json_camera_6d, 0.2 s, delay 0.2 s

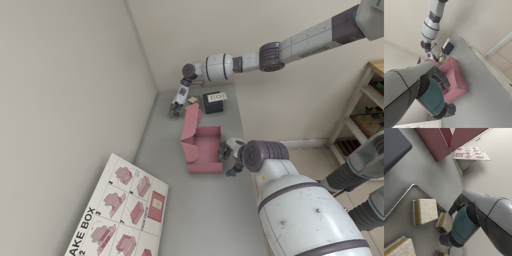R -97 -120 1177, -34 55 76, -29 71 -64, 36, tips 21 19 153, 21 97 155, 8 54 93. L 133 138 691, -26 67 69, 11 73 -67, 50, tips 22 -23 153, 30 -93 154, 6 -93 154. Base. Camera 1549, -17 -70 -69
{"right": {"position": [-0.097, -0.120, 1.177], "rotation": [0.895, 0.438, 0.079, -0.291, 0.710, -0.641], "gripper": 0.036, "thumb": [0.021, 0.019, 0.153], "index": [0.021, 0.097, 0.155], "middle": [0.008, 0.054, 0.093]}, "left": {"position": [0.133, 0.138, 0.691], "rotation": [0.960, 0.099, 0.263, 0.109, 0.732, -0.673], "gripper": 0.050, "thumb": [0.022, -0.023, 0.153], "index": [0.030, -0.093, 0.154], "middle": [0.006, -0.093, 0.154]}, "base": [0.000, 0.000, 0.000]}

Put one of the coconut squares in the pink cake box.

{"right": {"position": [-0.097, -0.120, 1.178], "rotation": [0.896, 0.437, 0.080, -0.290, 0.711, -0.640], "gripper": 0.029, "thumb": [0.021, 0.024, 0.152], "index": [0.022, 0.089, 0.154], "middle": [0.008, 0.054, 0.091]}, "left": {"position": [0.133, 0.138, 0.691], "rotation": [0.960, 0.099, 0.263, 0.109, 0.732, -0.673], "gripper": 0.050, "thumb": [0.022, -0.023, 0.153], "index": [0.030, -0.093, 0.154], "middle": [0.006, -0.093, 0.154]}, "base": [0.000, 0.000, 0.000]}
